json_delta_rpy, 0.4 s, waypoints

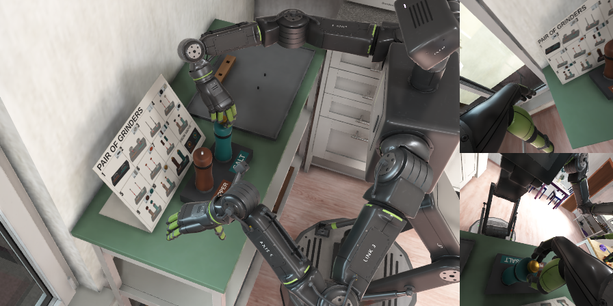R 515 -26 996, 0 0 -100, -83 56 0, 32, tips 15 23 124, 24 71 125, 6 70 125, -10 40 66, -21 39 60. L 475 369 1025, 0 0 -100, -100 0 0, 96, tips 15 12 123, 21 -106 124, 4 -106 125, -13 -107 122, -28 -104 102. Base. Camera 260 935 2085, 15 -60 -78, -97 -23 0

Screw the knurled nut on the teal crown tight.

{"right": {"position": {"x": -0.3, "y": 0.7, "z": 0.4}, "rotation": {"roll": 0.0, "pitch": -0.4, "yaw": -2.6}, "grip": 0.22, "thumb": {"thumb_x": 0.1, "thumb_y": 5.3, "thumb_z": 0.0}, "index": {"index_x": 0.0, "index_y": -7.0, "index_z": 0.1}, "middle": {"middle_x": 0.0, "middle_y": -6.0, "middle_z": 0.0}, "ring": {"ring_x": -0.1, "ring_y": 0.5, "ring_z": -0.1}, "little": {"little_x": 0.5, "little_y": 0.0, "little_z": -0.6}}, "left": {"position": {"x": 0.0, "y": 0.5, "z": -0.2}, "rotation": {"roll": 0.0, "pitch": -0.1, "yaw": 0.0}}, "base": {"forward": 0.2, "left": 0.8, "turn_left": 0.0}}
